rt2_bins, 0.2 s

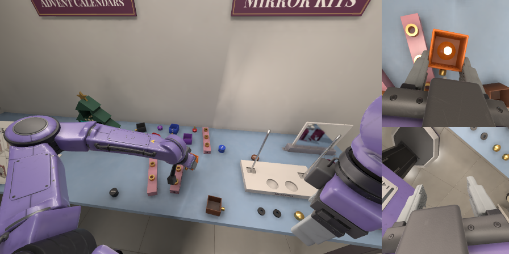R 300 -135 1184, 0 0 -100, 87 -50 0, 72. L 480 189 957, 47 -6 -88, -13 -99 0, 53. Base. Camera 130 33 1468, 72 30 -62, 38 -93 0

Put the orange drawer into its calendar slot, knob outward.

0 128 128 128 128 128 128 61 129 136 137 128 128 127 120 128 128 128
